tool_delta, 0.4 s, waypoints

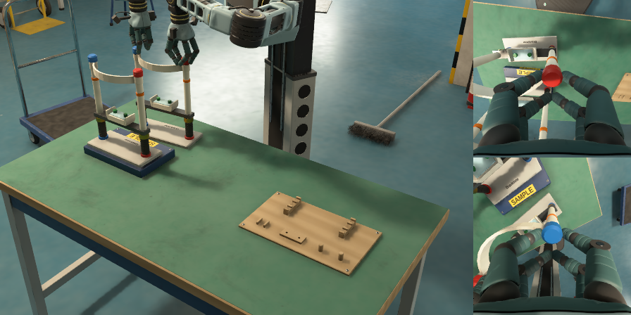R -327 733 1912, 0 100 1, -43 0 90, 23, tips 19 -20 130, 19 20 131, -19 6 126, -19 -7 126. L -178 733 1793, 0 100 0, 86 0 -51, 23, tips 19 20 130, 19 -20 131, -19 -6 126, -19 6 126. Base. Camera 1787, 0 52 85, 100 0 0

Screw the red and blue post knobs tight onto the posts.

R500502500501500490508t500495500i500505500m500504501r500495501 L500501500500500490508t500505500i500496500m500496501r500505501
